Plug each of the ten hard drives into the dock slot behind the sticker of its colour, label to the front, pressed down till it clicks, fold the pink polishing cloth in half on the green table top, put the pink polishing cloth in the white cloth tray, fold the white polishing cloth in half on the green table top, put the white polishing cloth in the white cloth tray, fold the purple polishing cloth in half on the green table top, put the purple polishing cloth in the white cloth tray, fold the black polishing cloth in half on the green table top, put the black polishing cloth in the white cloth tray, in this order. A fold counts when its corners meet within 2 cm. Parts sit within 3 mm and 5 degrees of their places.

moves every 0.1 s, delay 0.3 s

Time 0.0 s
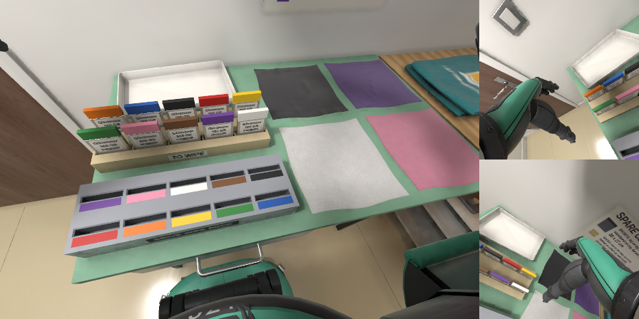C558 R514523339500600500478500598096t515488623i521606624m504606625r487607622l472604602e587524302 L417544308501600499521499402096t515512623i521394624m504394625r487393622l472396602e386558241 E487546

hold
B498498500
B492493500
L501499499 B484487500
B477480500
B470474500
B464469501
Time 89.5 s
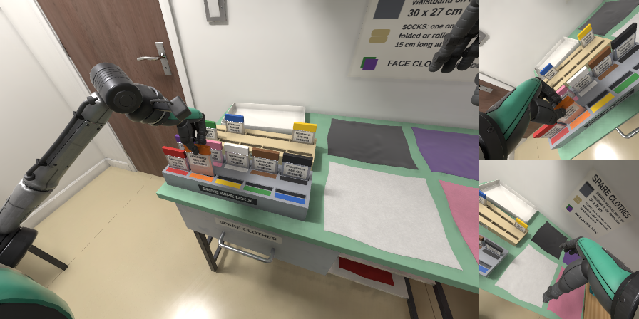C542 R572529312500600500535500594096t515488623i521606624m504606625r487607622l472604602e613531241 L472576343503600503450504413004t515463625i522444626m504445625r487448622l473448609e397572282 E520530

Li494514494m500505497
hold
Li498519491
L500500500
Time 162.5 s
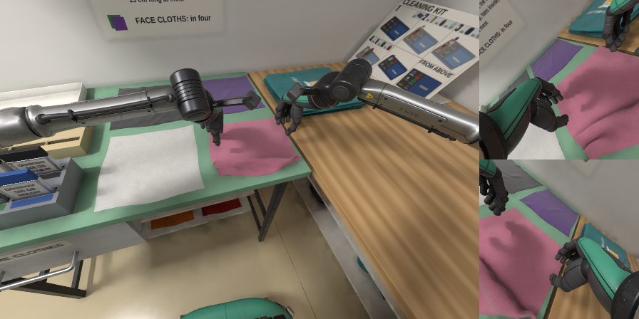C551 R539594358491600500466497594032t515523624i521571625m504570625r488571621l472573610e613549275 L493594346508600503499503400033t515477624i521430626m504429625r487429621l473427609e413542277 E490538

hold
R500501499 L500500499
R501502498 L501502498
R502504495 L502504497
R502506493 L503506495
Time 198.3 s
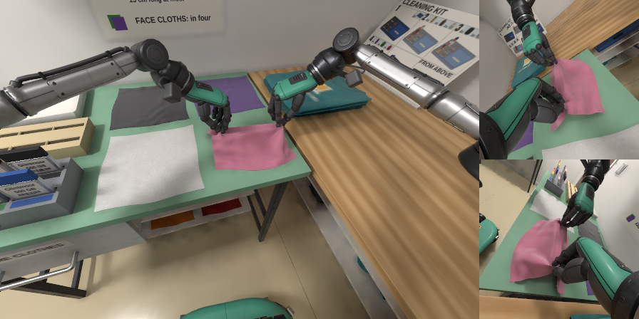C551 R535588355494600495400494497000t515538625i522552626m503549625r487547622l472549610e600547288 L492588346508600497407506463000t517451620i521441626m504446625r488450622l472448610e411542276 E490538

R498486506 L497486505
R497483507 L497483506
R496482508500499500500 L497482508500499500500
R495481510 L497480510
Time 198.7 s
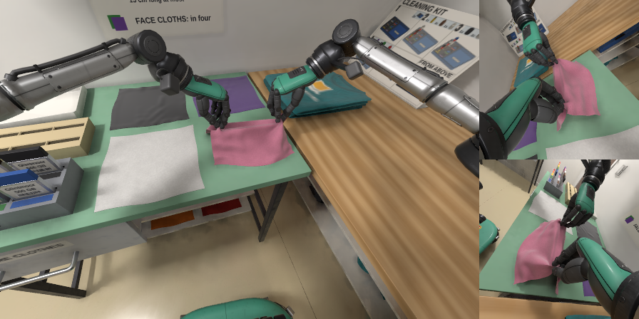C551 R534583357494600494400494496000t515538625i522552626m503549625r487547622l472549610e598545290 L492583348507600497407505463000t517451620i521441626m504446625r488450622l472448610e412541277 E490538

R494481512 L496480511
R495482513 L496482512500499500500
R495483513500499500500 L496482513e509489505
R495484514 L495484514e510488505
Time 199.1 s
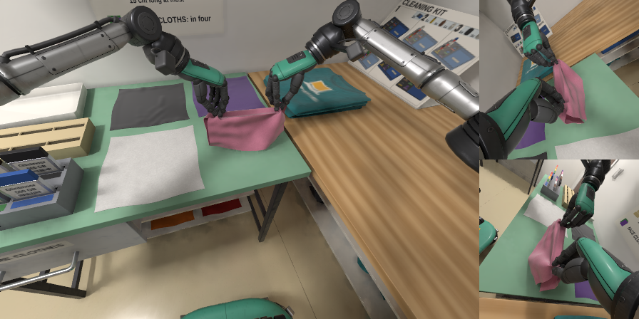C551 R532576361494600494400494495000t515538625i522552626m503549625r487547622l472549610e593542294 L490576351507600497408505462000t517451620i521441626m504446625r488450622l472448610e415538279 E490538

R494485515 L495486515501499501500
R495487515501499499500 L495488515
R495490513 L496489513500499500500
R497492511 L496491510
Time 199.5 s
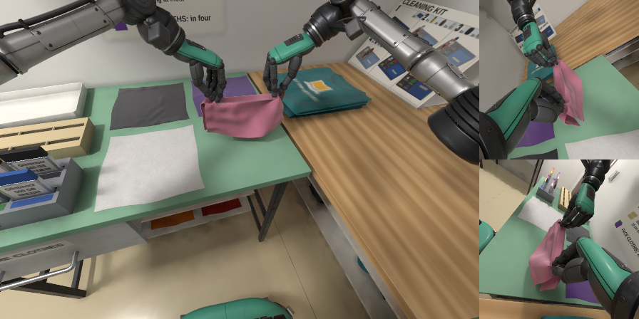C551 R530570367494600494400493495000t515538625i522552626m503549625r487547622l472549610e584538298 L489570357507600497408505461000t517451620i521441626m504446625r488450622l472448610e419533281 E490538

R498494509 L497494508500499500500
R498496506500499500500 L498496506
R499497503 L499497504
hold
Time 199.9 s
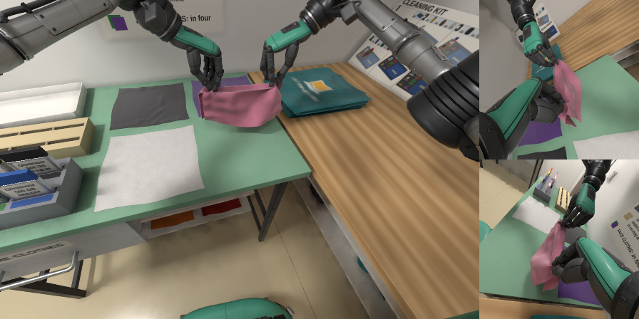C551 R528566372494600494400494494000t515538625i522552626m503549625r487547622l472549610e576534301 L487566362507600497409506460000t517451620i521441626m504446625r488450622l472448610e423532282 E490538

R500499500
hold
hold
hold
